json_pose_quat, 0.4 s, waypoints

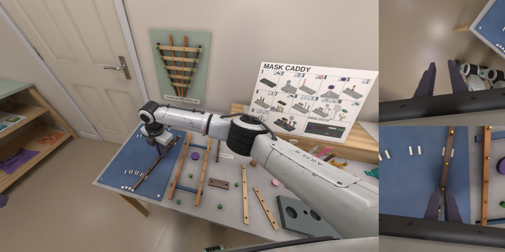R 497 76 22, 0 0 -100, -62 -79 0, 11. L 290 459 198, 0 0 -100, 37 -93 0, 30. Base. Head -7 45. Camera 150 -10 548, 70 -9 -71, -13 -99 0
{"right": {"position": [0.497, 0.076, 0.022], "rotation": [0.000, 0.945, -0.327, 0.000], "gripper": 0.011}, "left": {"position": [0.290, 0.459, 0.198], "rotation": [0.001, -0.982, -0.189, 0.002], "gripper": 0.030}, "base": [0.000, 0.000, 0.000], "head": [-0.127, 0.784]}

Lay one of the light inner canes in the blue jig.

{"right": {"position": [0.498, 0.076, 0.027], "gripper": 0.030}, "left": {"position": [0.291, 0.454, 0.197]}}
